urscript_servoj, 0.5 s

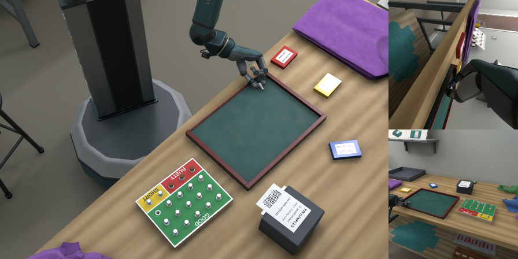R joints -47 87 104 -74 -65, 423 358 19, 81 7 -58, -6 100 4, 0, tips 14 36 123, 16 59 124, 7 44 69. Torso joints 840. Camera 1164 -145 1133, -50 19 -84, 38 93 -1
servoj([-0.8253, 1.5184, 1.8068, -1.2978, -1.1311])
rq_move(255)
set_thumb([0.014, 0.036, 0.123])
set_index([0.016, 0.059, 0.124])
set_middle([0.007, 0.044, 0.069])
set_torso([0.840])

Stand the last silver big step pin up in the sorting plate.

servoj([-0.8255, 1.4835, 1.8412, -1.2928, -1.1249])
set_thumb([0.016, 0.042, 0.121])
set_index([0.017, 0.053, 0.122])
set_middle([0.007, 0.044, 0.063])
